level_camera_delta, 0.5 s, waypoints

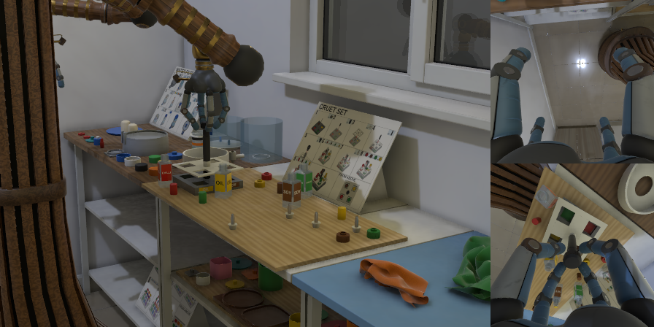R -128 479 2348, 1 100 0, 96 -1 29, 44, tips 0 -32 179, 32 0 179, 0 32 179, -32 0 179. L -772 389 2687, 0 100 0, 94 0 -33, 195, tips 0 110 179, 110 0 179, 0 -110 179, -110 0 179. Base. Camera 698, 0 25 97, 100 0 0

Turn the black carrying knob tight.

R500500501499381501499t500500500i500500500m500500500r500500500 L500500500 B500500500
